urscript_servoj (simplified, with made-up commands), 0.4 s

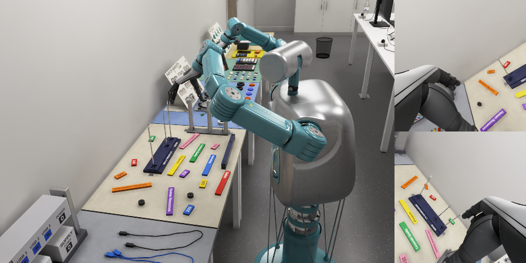R joints 39 108 9 110 108 -85 22, 382 -432 456, 0 0 -100, 100 0 0, 72, tips 15 -12 123, 16 105 124, 6 44 75. L joints 128 1 -76 78 78 -102 75, 495 -52 456, 0 0 -100, -100 0 0, 96, tips 15 12 123, 21 -106 124, 4 -106 125. Torso joints 263. Base. Camera 363 1263 1005, 7 -88 -47, -100 -4 -6
right: servoj([0.6822, 1.8881, 0.1600, 1.9208, 1.8766, -1.4881, 0.3830])
right: rq_move(64)
right: set_thumb([0.015, -0.012, 0.123])
right: set_index([0.016, 0.105, 0.124])
right: set_middle([0.006, 0.044, 0.075])
left: servoj([2.2262, 0.0234, -1.3225, 1.3668, 1.3666, -1.7763, 1.3034])
left: rq_move(0)
left: set_thumb([0.015, 0.012, 0.123])
left: set_index([0.021, -0.106, 0.124])
left: set_middle([0.004, -0.106, 0.125])
set_torso([0.263])
set_base([0.000, 0.000, 0.0000])

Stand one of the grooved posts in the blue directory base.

right: servoj([0.9993, 1.7948, -0.0971, 2.0085, 1.8168, -1.5940, 0.2752])
right: rq_move(122)
right: set_thumb([0.015, 0.004, 0.124])
right: set_index([0.016, 0.089, 0.125])
right: set_middle([0.007, 0.044, 0.074])
left: servoj([2.2231, 0.0254, -1.3237, 1.3709, 1.3657, -1.7750, 1.3056])
set_torso([0.265])
